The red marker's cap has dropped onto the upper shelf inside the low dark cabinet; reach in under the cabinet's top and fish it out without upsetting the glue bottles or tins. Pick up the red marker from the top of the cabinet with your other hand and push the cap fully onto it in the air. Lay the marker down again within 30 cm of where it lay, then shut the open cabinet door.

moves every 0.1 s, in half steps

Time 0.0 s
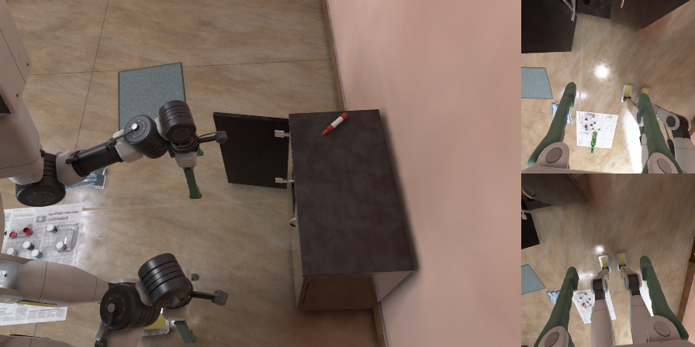C560 R450744298500600500503500400124e405701227 L446750391500600500503500400124e362704365

R500500500500500500460 L500500500500500500460
R500496500502500494460 L514492503502498498460
R500492500503500484460 L537478510504494494460
R500486498505500476460 L559462517508488490460
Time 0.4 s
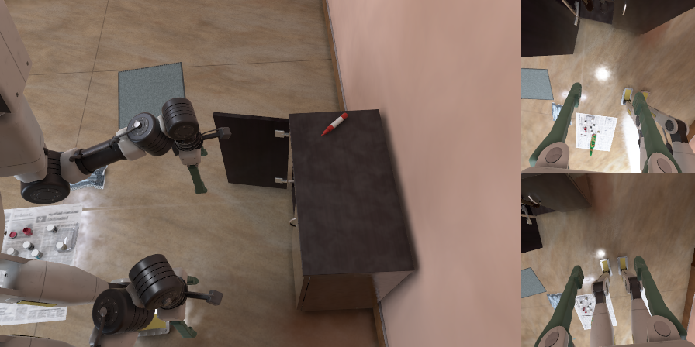C560 R450742298508600501503501400097e406701224 L451747392503600502506502400098e365704367

R498480498506500468460 L575452522509486486460
R498478498506500464460 L583446526511484483460
R498478498508500464500 L587446528511484483473
R500476500510500465500 L583448528509484486500
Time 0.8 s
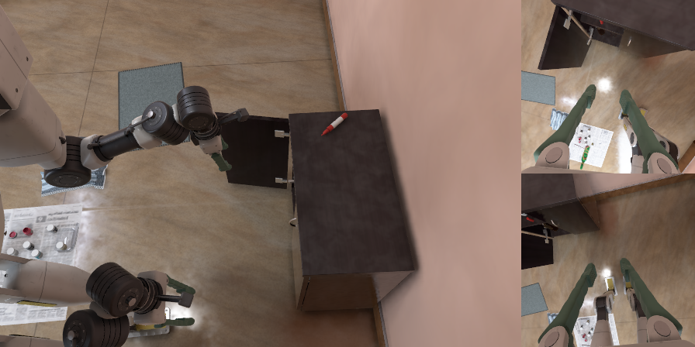C560 R449738297535594506503505400050e419696210 L469736398513598511518509402050e376704377

R504476500511498469500 L577450528507486486500
R510474502511496471500 L573450528507488486500
R518468507515492473500 L574450530507486486500
R529462511519488473500e591416486 L576448532507486486500
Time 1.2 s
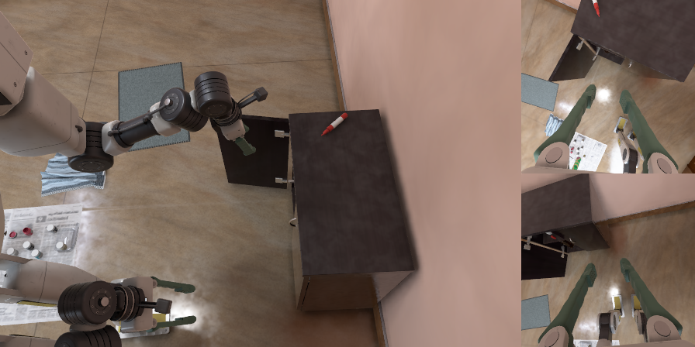C560 R452732298554582517510514401050e442680204 L485725404521596519530512405050e389702386

R539460512519486477500 L574450534507488486500
R543460514519482483500 L568452533507488488500
R547456516519478487500 L566452535505488488500
R555454517519474489500 L568450537505490486500
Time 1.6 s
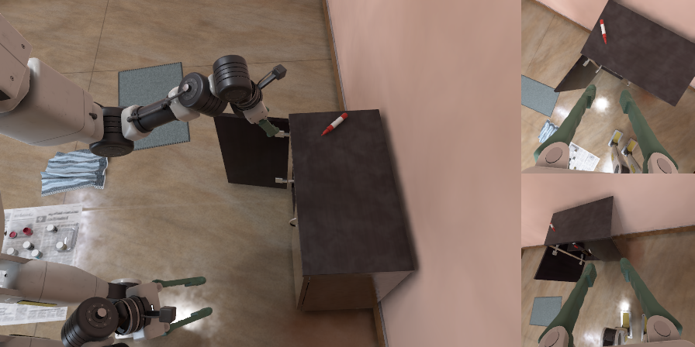C560 R462722301561571536526525407050e460658202 L500714412528593525539513409050e402698393

R561450519518470491500e532416448 L570448541505490486500
R565450521518468495500e492456412 L570448543505488488500
R569450519516466497500e486458409 L568446543505488488500
R577444520514460499500e503424432 L570442547505488486500
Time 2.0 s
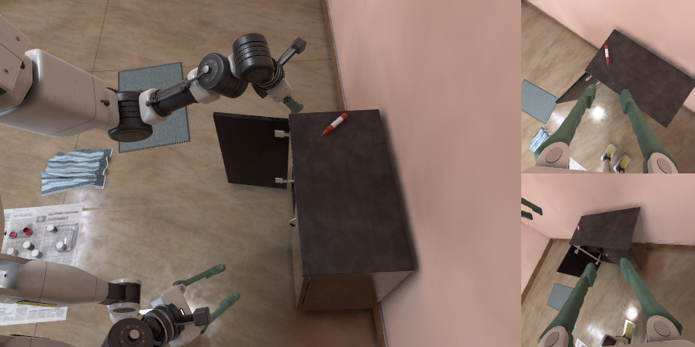C560 R476711305553562558548534419050e463643188 L515703421534589532548513413050e414691400

R577444522510456502500e512408451 L571444553503490486500
R579440522506454502500e513406471 L571444555503490488500
R577440522502454500500e513412489 L569444553503490488500
R573436520498454500500e514424503 L565444553503490488500
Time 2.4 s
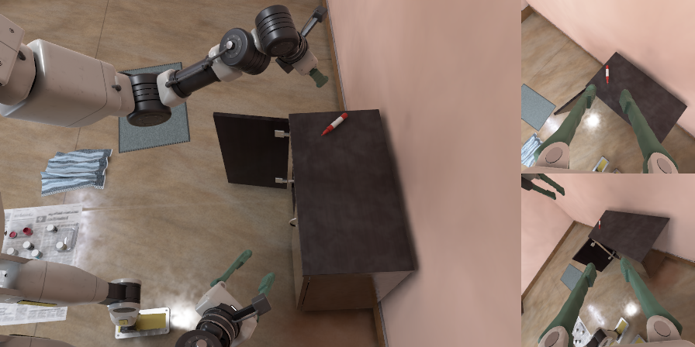C560 R493699310530560574572537441050e466624182 L530691433539585537556510418050e427682404

R571434519496452500500e517432519 L565444555503492486500
R569426521492450496500 L565446559501492488500
R565418521488448491500 L565446563501492488500
R553410515483452485500 L563444565501492488500
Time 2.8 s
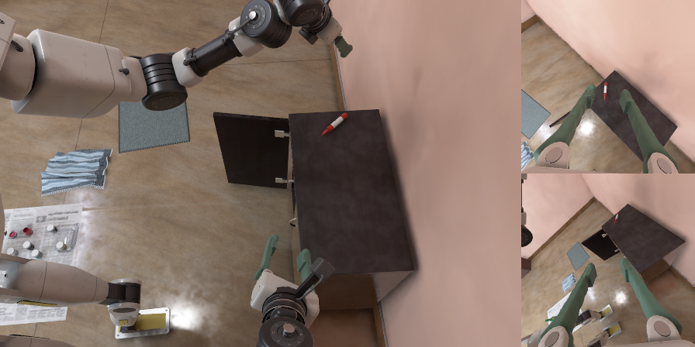C560 R508683314505565576590529468050e470608189 L544679445543581540562506422050e438671408

R539404510481456481500e513394565 L559446563499494488500
R520398507479462473500 L557444559499494488500
R506402502480470469500 L553448557502494490500
R496422498485478473500 L542458546502494492500
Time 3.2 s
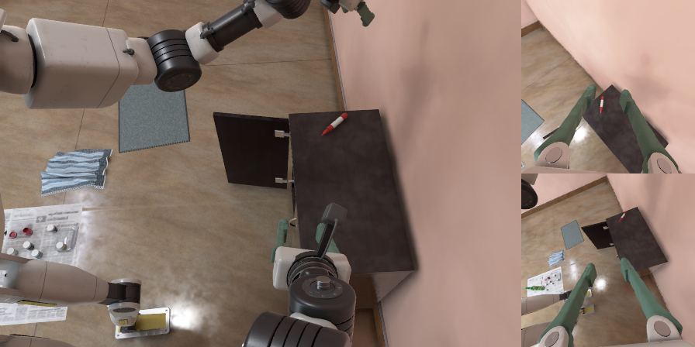C560 R512661315501575567599507490050e471586200 L556668458546578542566502425050e447657410

R494446498491486478500 L530472533502496494500
R496472498495494488500 L517486515
hold
L502500498500500498500
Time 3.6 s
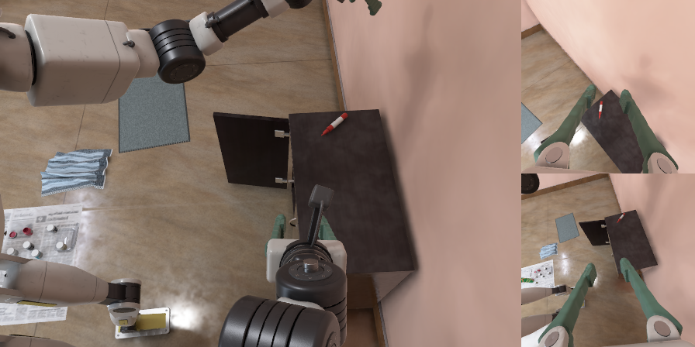C560 R511656314504577564600500495050e469578201 L559665461547577543567501426050e450652411

hold
hold
R500504500 L500506500
R500512500e506522498 L500514500e500516500
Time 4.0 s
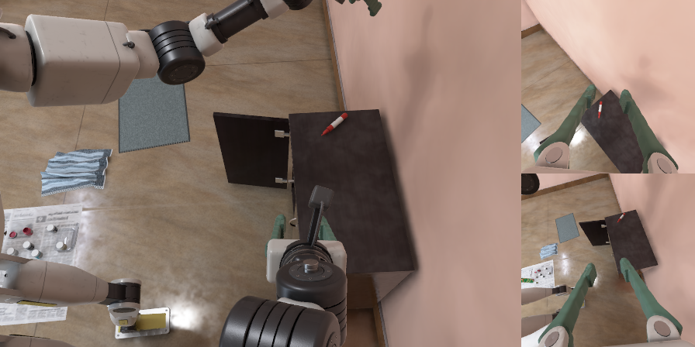C560 R511657315504577564600500495050e469579201 L559666461548577543567500426050e450653411

R502520500e510540496 L500522500e502526500
R502530500e514552493 L500528500e504534502
R500528502500498500500e512554493 L502528500e504536502
R498538500e514560493 L498538500500500502500e504544502
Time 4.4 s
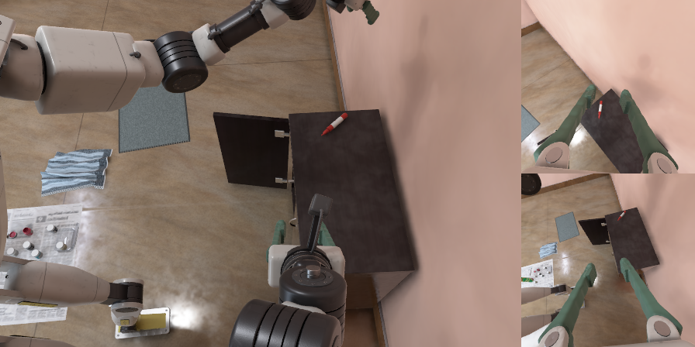C560 R511663315503577564600500495050e472589199 L559673461547577543567500426050e450659411

R500540500500500500500e514564493 L500540500e504548502
R500546500e514568493 L500546500e502554502
R500550500e514572493 L500550500e502556500
R500552500e512572495 L500552500e500556498
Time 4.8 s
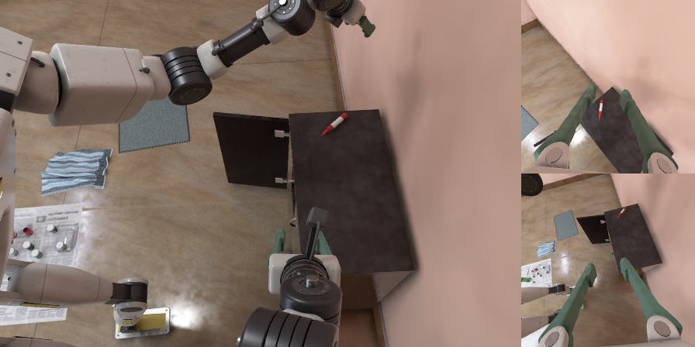C560 R511674315503577564600500495050e475604198 L559683461547577543567501426050e451671412

R500546500e510562498 L502544500e502550500
R500542500e510558498 L500542500e502548502
R500540500e508556498 L500542502e502548502
R500544500e508558498 L500544500e500550500
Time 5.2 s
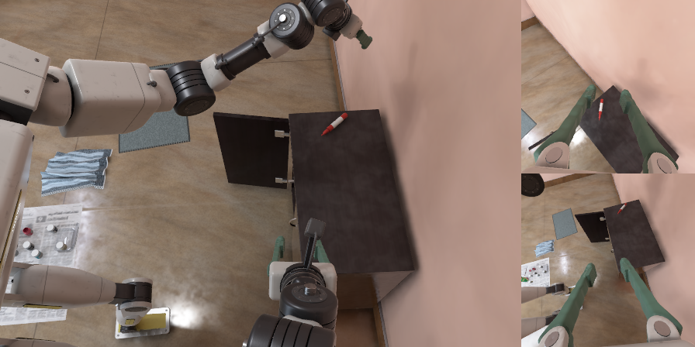C560 R511683315503577564600500495050e477617197 L559693461547577543567501426050e452681412

R500544502e508558500 L500544500e500548500
R500542500e508554500 L500540500e502546500
R500542500e508552498 L502540500e502546500
R500544500e508556498 L500544500e502548500
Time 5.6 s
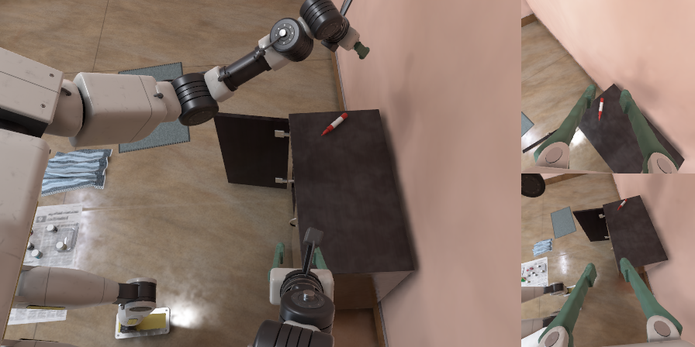C560 R511693315503577564600500495050e478629196 L559702461547577543567500426050e452691412

R500542500e508554500 L500542500e502548500
R502544500e508554500 L502544500e502548500
R500544500e508556500 L502546500e500550500
R500544500e508556498 L500544500e500550502
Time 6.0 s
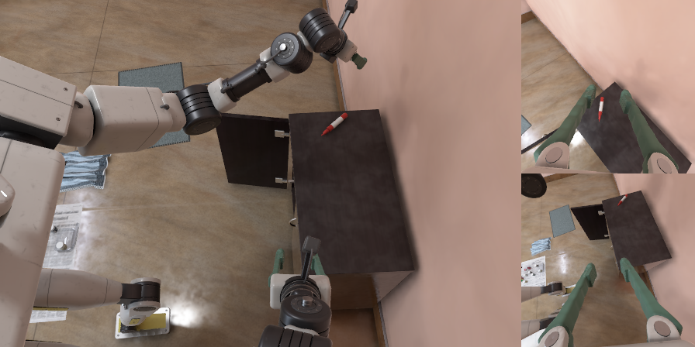C560 R511703315503577564600500495050e480641196 L559712461547577543567500426050e453702412

R502544500e510558500 L500544500e502550502
R502546500e510560500 L500548500e502552500
R500546500e510558500 L500546500e502552500
R500544500e510556500 L500544500e502552500
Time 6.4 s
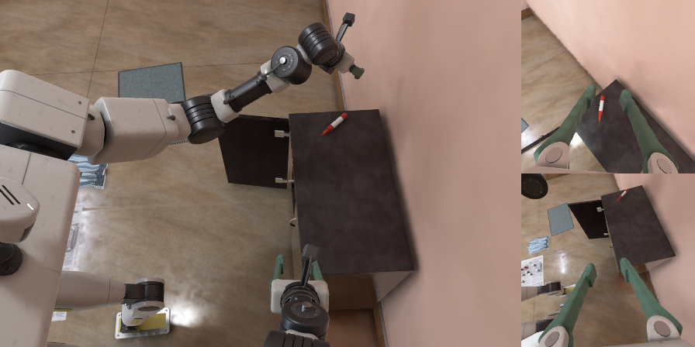C560 R511712315503577564600500495050e482654196 L559721461547577543567501426050e453713412

R500544500e510554500 L500542502e504550502
R500546500e510558500 L500544500e504552502
R500542500e512556499 L502542500e504552502
R500544500e512558499 L502544500e504552502
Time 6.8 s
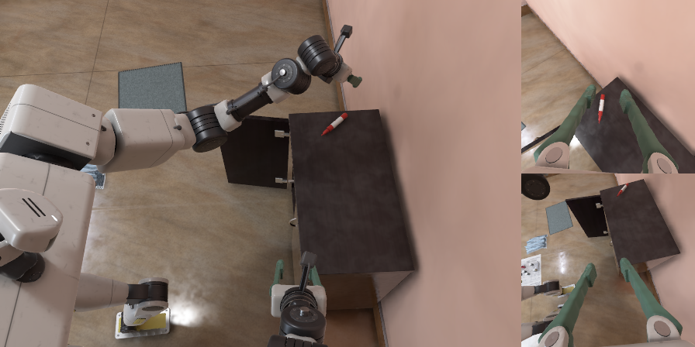C560 R511721315503577564600500495050e485666195 L559731461547577543567500426050e454724412

R500544500e512558499 L500544500e504552500
R500542500e512556499 L500542500e504552500
R500542500e512554499 L500542500e506552502
R500542500e512556501 L500542502e506552502
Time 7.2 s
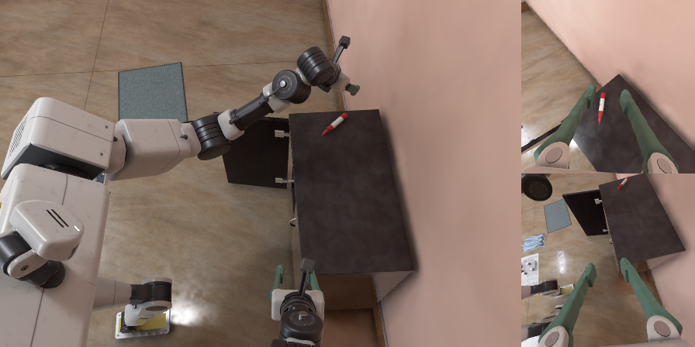C560 R511731314503577564600500495050e487678195 L559740461547577543567500426050e455735413

R500542502e514556501 L500542500e506552502
R500544500e514556501 L500542500e506554502
R500544500e514560501 L500544500e506556502
R500540500e514560501 L500542500e506554502
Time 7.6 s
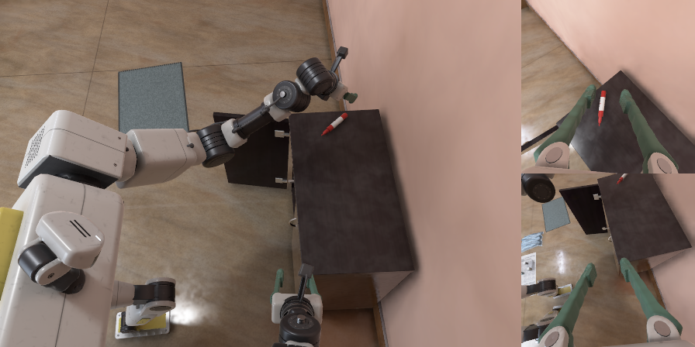C560 R511740315503577564600500495050e490690195 L559749461547577543567500426050e457747413

R500540500e514556501 L500538500e506552502
R500538500e514554501 L500538500e508552502
R500540500e514558503 L500540502e508552502
R500540502e514558503 L502540500e508552502
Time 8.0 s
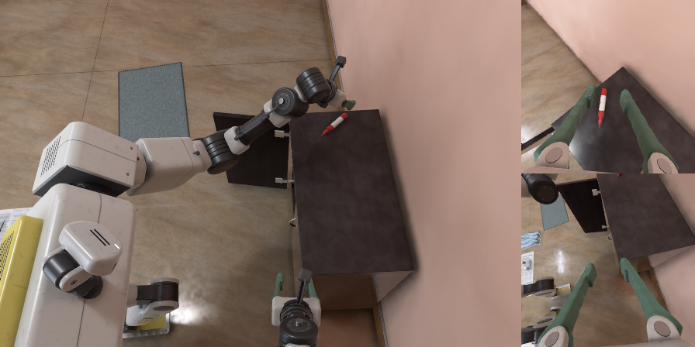C560 R511749315503577564600500495050e493703195 L559758461547577543567501426050e458758414

R500538500e514556503 L500536500500500498500e508550502
R500532500e514552503 L498532500e508548504
R498526500e512546505 L500526500e510540504
R500520500e510538506 L500518500e508528502
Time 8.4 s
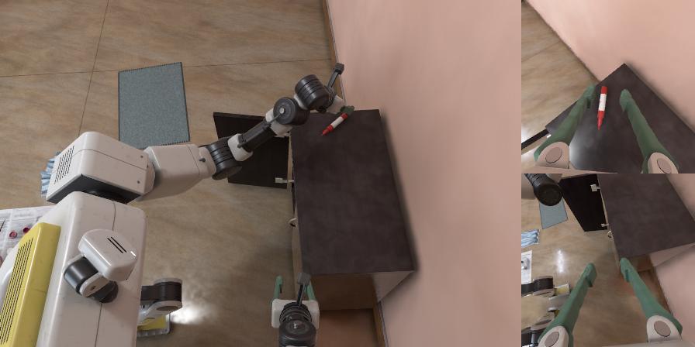C560 R511755315503577564600500495050e496714196 L559764461548577543567500426050e460768414

R500512500e506528506 L500512500e504516502
Re502518506
L498502500
hold
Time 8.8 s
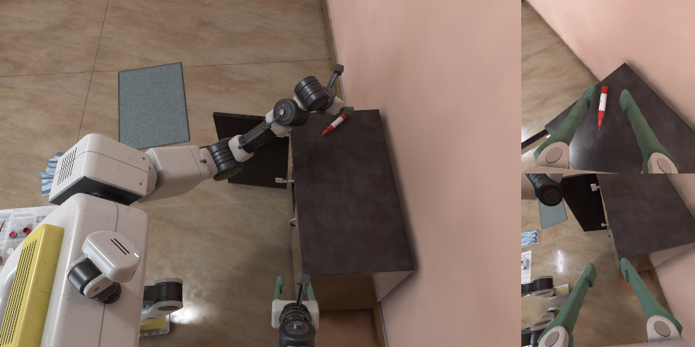C560 R511756315503577564600500495050e497718197 L559765461548577543567500426050e461770414

hold
hold
L502528504
L504554508
L504572510
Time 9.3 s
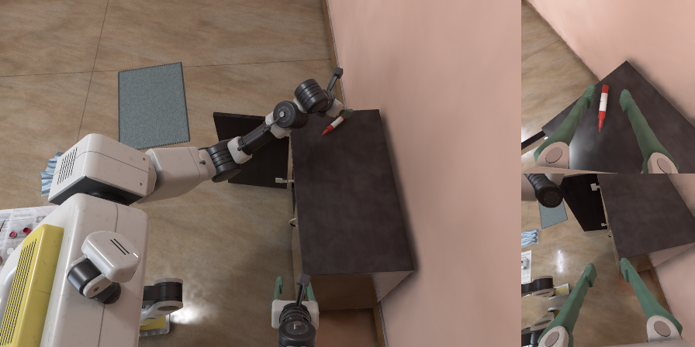C560 R511756315503577564600500495050e497718197 L559770462548577543567500426050e459772414

L504574510
L504566508
L504550506
L506540506
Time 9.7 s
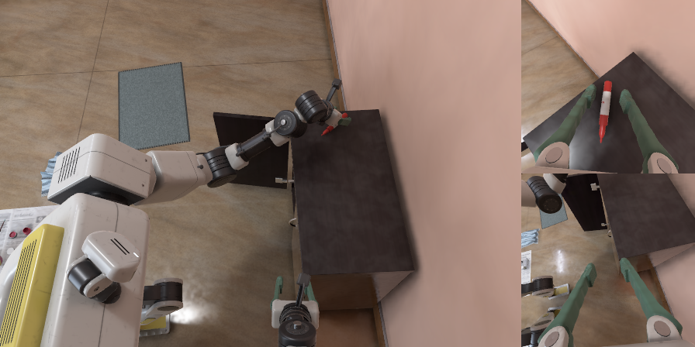C560 R511756315503577564600500495050e497718197 L560784464548577543567500426050e455777412

L506534506
L502522504
L500508502
hold
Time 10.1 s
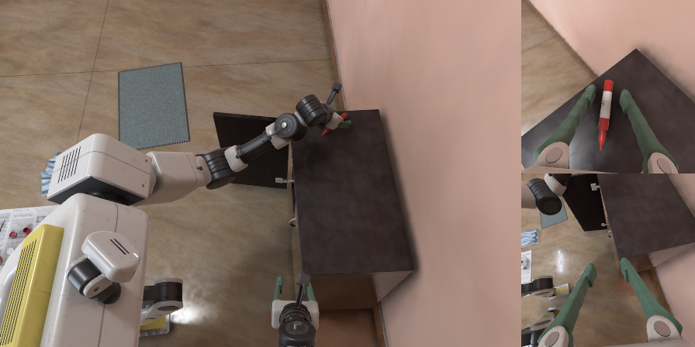C560 R511756315503577564600500495050e497718197 L561788465548577543567500426050e455778411

hold
L500504500500500500490
L500504500500500500490
L500504500500500500490
L500504500500500500460
L502504500500500500460
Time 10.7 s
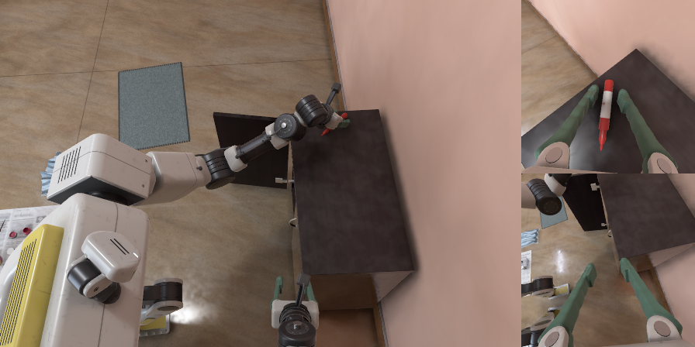C560 R511756315503577564600500495050e497718197 L561788465548576543567500426040e454778411

hold
hold
hold
hold
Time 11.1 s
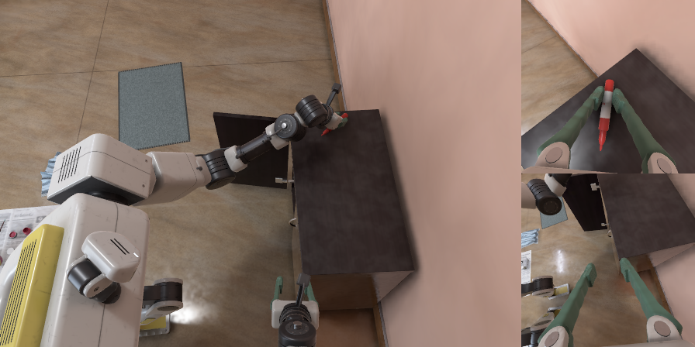C560 R511756315503577564600500495050e497718197 L561788465548576543567500426016e454778411

hold
L500488500
L500464500502502500500
L504448498508508500500
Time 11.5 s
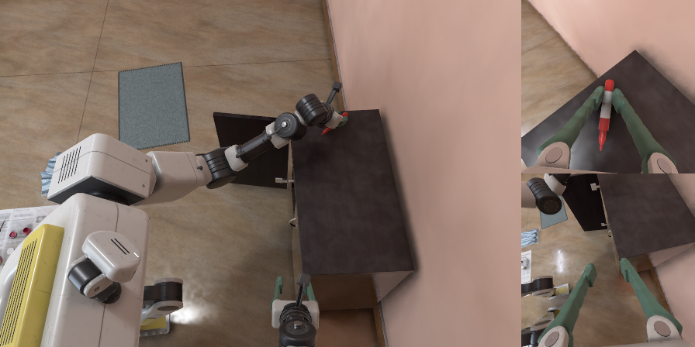C560 R511756315503577564600500495050e497718197 L561785465548576543567500425016e455777412

L508448494518518497500
L513462489526530497500
L517476487534536494500
L519484487538540494500
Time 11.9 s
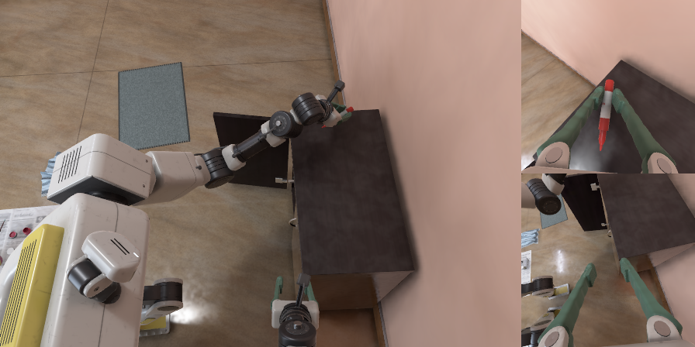C560 R511756315503577564600500495050e497718197 L564776463559567546551514415016e452779412

L517486487538540494500
L517486485538542492500
L519486483538542492500
L519486483538540494500
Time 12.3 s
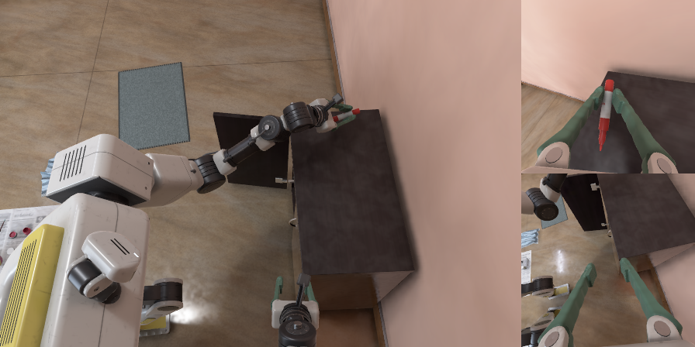C560 R511756315503577564600500495050e497718197 L568773459575551542525537411016e445785411

L517486483536540494500
L517486477534544494500
L517486469532546492500
L516488461528548495500
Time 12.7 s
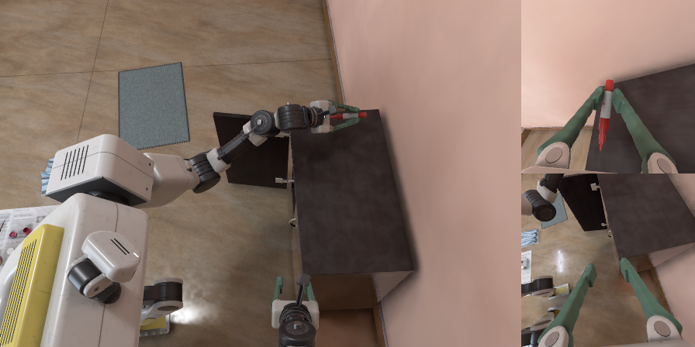C560 R511756315503577564600500495050e497718197 L572770454588538528500559419016e440786413

L514488455524550497500
L512486449522550499500
L509488445518548499500
L507490440512548503500
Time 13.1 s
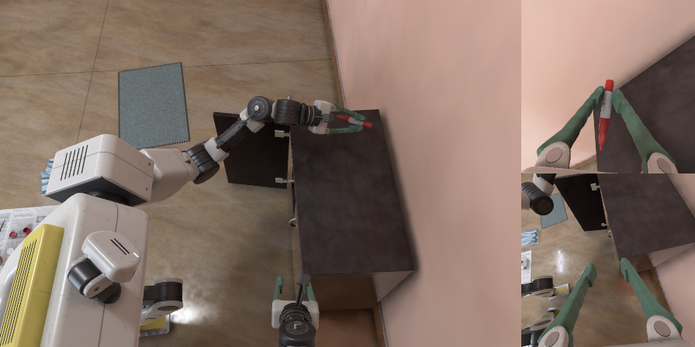C560 R511756315503577564600500495050e497718197 L574768444594533502476572435016e440782420

L505490432510546508500
L498492422507542514500e540450530
L494494412503538518500e540444532
L489498406501536524500e530430547
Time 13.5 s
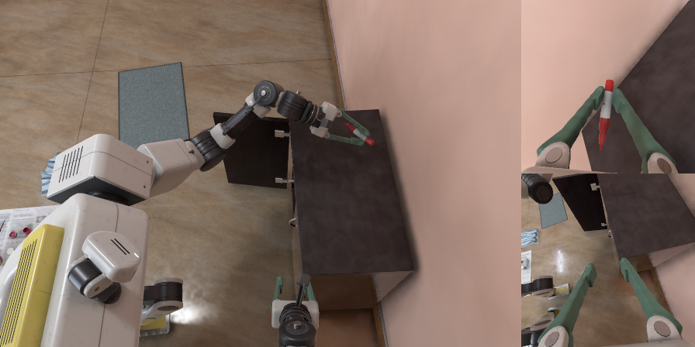C560 R511756315503577564600500495050e497718197 L574766427588541475452572450016e447772427

L483500403499532528500e525420553
L477502399499526530500e528418545
L475506397500522534500e534420530
L469510397500520536500e543420520
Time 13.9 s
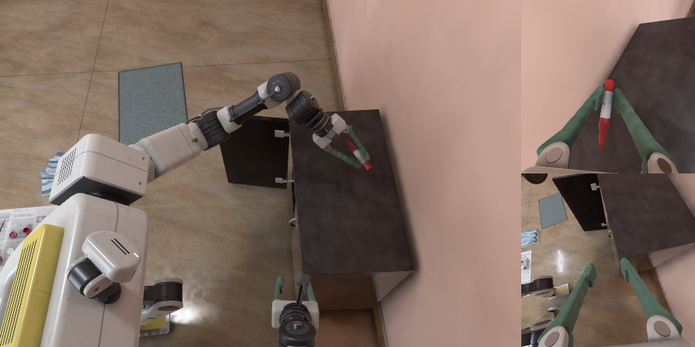C560 R511756315503577564600500495050e497718197 L569767405570558459429560463016e453756436

L465512396502518536500e546422508
L461514398502516536500e548424500
L459512400502516534500e546424496
L455516402502516532500e542426494
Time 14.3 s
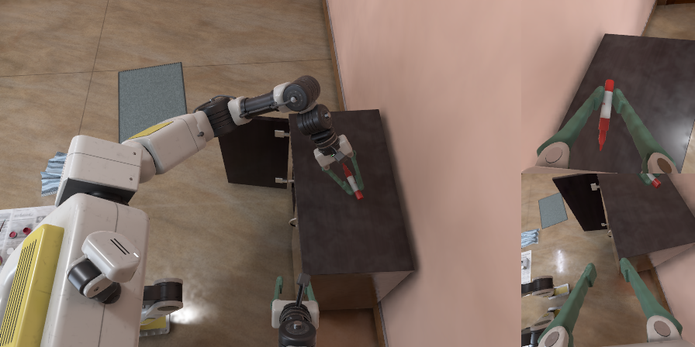C560 R511756315503577564600500495050e497718197 L561770383548574453412539473016e462741437

L451520402500518532500e541432486
L445522403498520532500e541444478
L443522405493524530500e537458474
L441524405489526527500e533468474
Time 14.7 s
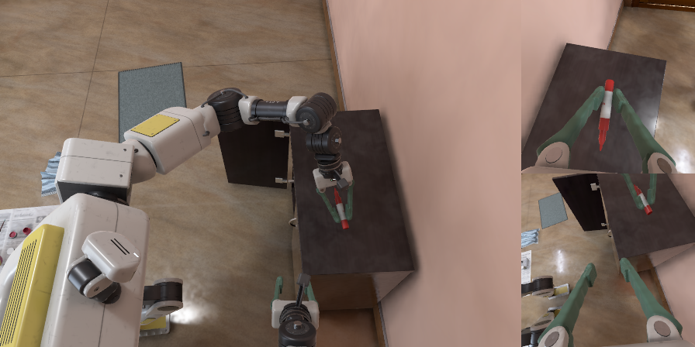C560 R511756315503577564600500495050e497718197 L549774362522581446403518487016e470729433

L440526411485528525500e527474477
L444530423485526521500e521480479
L459538444489520515500e515486485
L476544465492512508500e510492492
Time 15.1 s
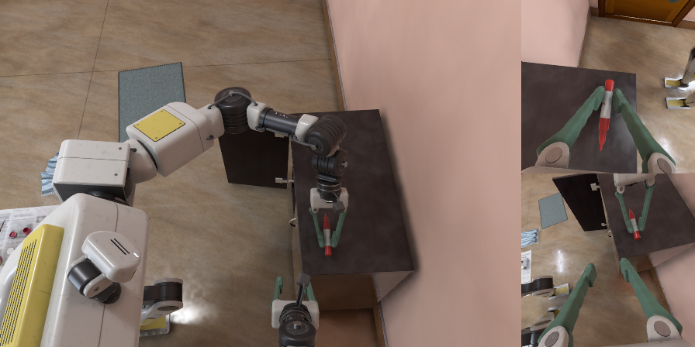C560 R511756315503577564600500495050e497718197 L538781346499578437400502504016e475724428

L489544483496506504500e502504496
L496536494498502502534e496508500
L498520498
hold
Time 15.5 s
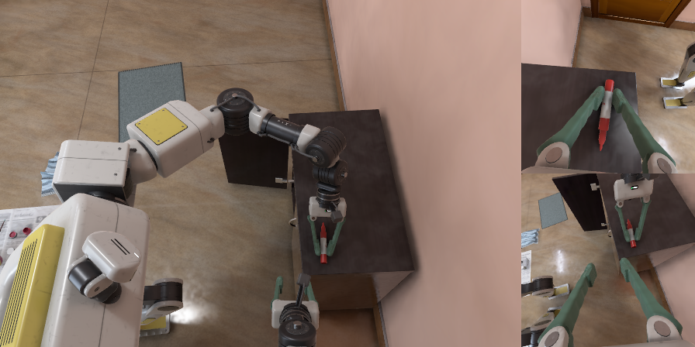C560 R511756315503577564600500495050e497718197 L536788344496577436400500507020e475725428

L500502500
hold
hold
hold
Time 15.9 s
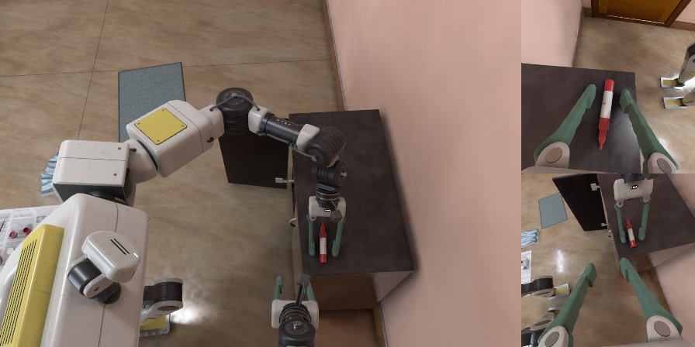C560 R511756315503577564600500495050e497718197 L536788344496577436400500507050e475725428

hold
R504502506 L502476506e498474506
R509506512e502486506 L498448510500500500490e495458514
R511506513e502480506 L475430515496502498500e478460533
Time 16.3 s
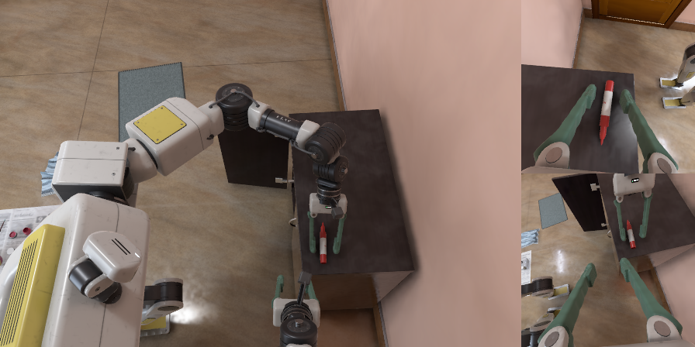C560 R512757316503577564600501495050e497717198 L536783345496577436400500506050e474720429

R511504511498502498500e502480508 L441438517492506500500e456470550
R509506514e502484510 L415470514488510501500e439492563
R511506513e502486510 L396506507486512501500e429524564
R513508515e503490514 L390528505484510501500e421544562
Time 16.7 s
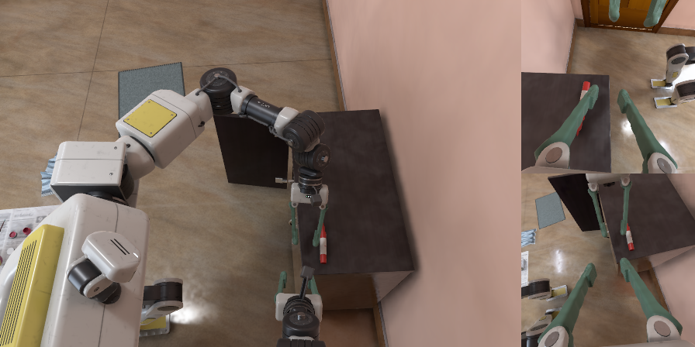C560 R514758318504577563600500494050e498713200 L519776348493572431401501512040e463719442

R513508519 L390532509484506501500
R515508521498500500500 L395542517486496503500
R517510519 L405552523488484503500
R517510521498502500500 L422564534492470502500
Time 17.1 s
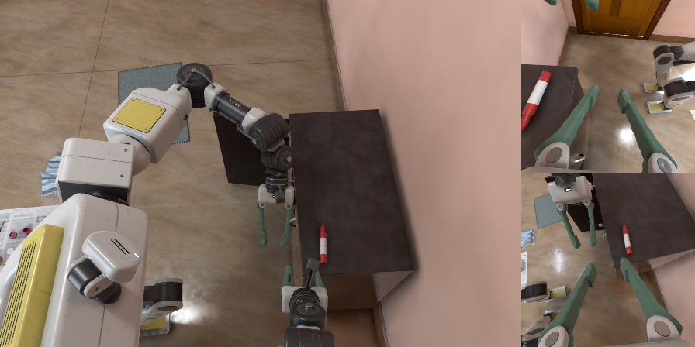C560 R517760323503578562600500495050e499713205 L497785351495565424400502508040e441726455

R517510521498502500500 L436570541496458504500
R517510523 L454572546498450506500
R517510523 L472570549500446504500
R517512521498502500500 L485566553500446502500
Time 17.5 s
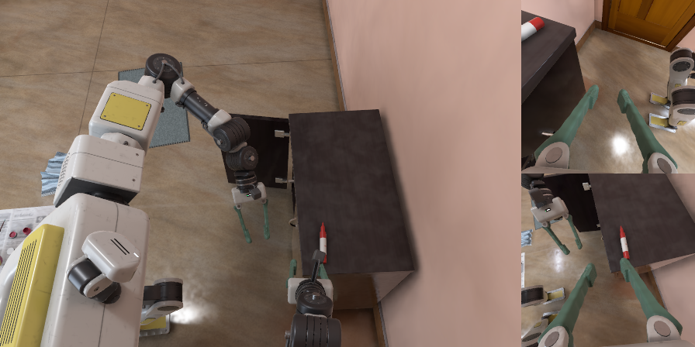C560 R521762328503579562600500494050e500713211 L487800360519565426404499474040e417724463

R517510521 L491560557498448500500
R517510523498500498500 L501554560496452496500
R517510523498500498500 L509546566496454492500
R517510523 L517540569493458486500
